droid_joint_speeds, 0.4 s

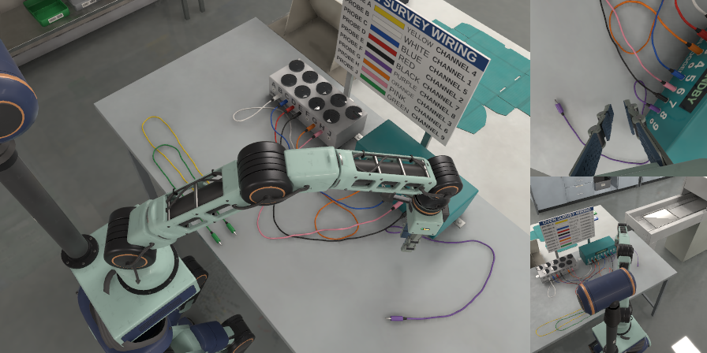R joints 36 47 4 61 -3 71 13, 557 -352 92, 1 0 -100, 71 71 1, 26. Torso joints 319. Base. Camera -9 -526 1134, 33 43 -84, 78 -63 -2

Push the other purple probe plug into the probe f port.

[-0.06, -0.08, -0.42, 0.16, 0.32, -0.07, 1.57, 0.79, 0.000, 0.000, 0.000, 0.000]
